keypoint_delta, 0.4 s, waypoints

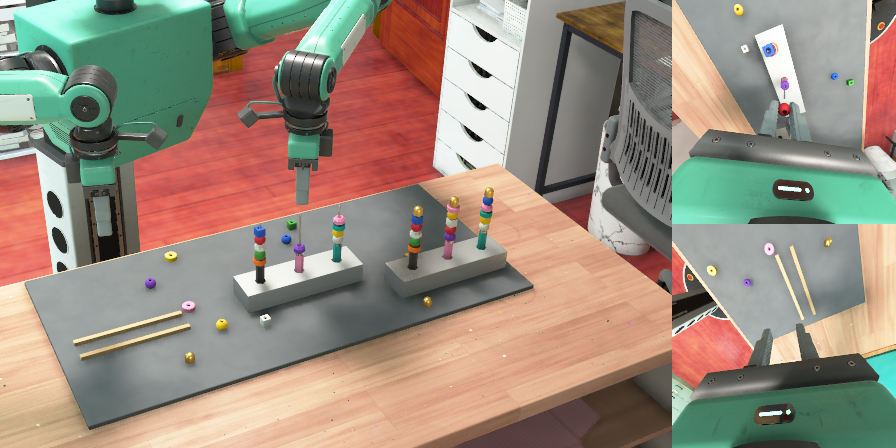R -322 826 1264, 1 100 0, 23 0 -97, 35. L -21 834 1376, -1 100 -1, 0 1 100, 18. Camera 1035, 2 54 84, 100 -4 0

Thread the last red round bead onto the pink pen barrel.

R500500500 L500533500500501496500501505
